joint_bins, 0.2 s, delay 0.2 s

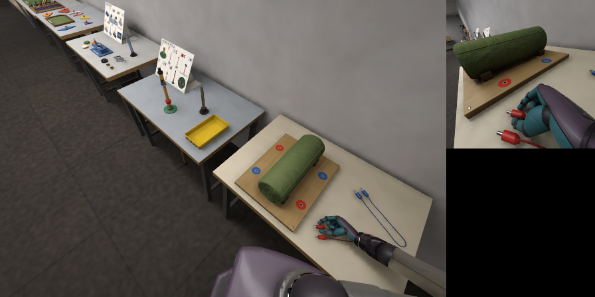R joints 76 88 31 88 21 41 -83, 400 -142 13, -17 69 -71, 97 24 1, 8, tips 17 31 125, 16 65 126, 6 44 74, -10 40 66, -21 39 60. Torso joints 796. Base. Camera 11 179 895, 58 23 -79, 36 -93 0

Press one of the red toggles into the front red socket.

128 128 128 128 128 128 128 0 128 129 128 128 127 128 128 128 128 128 128 128 128 128 128 128 128 128 128
